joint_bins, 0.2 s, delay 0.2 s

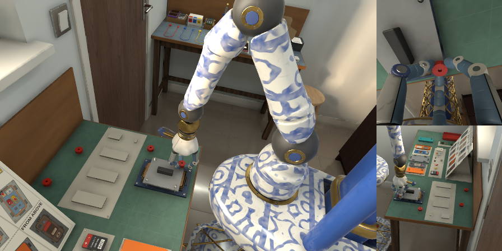R joints -3 27 -8 140 13 13 107, 351 -26 45, 0 -1 -100, -56 -83 1, 20, tips 0 -17 147, 18 8 146, -15 9 146. Torso joints 543. Base. Camera 213 526 737, 18 -72 -66, -93 -35 13

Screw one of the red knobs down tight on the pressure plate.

124 128 124 128 136 129 140 8 128 128 128 128 128 128 128 128 128 128 128 128 128
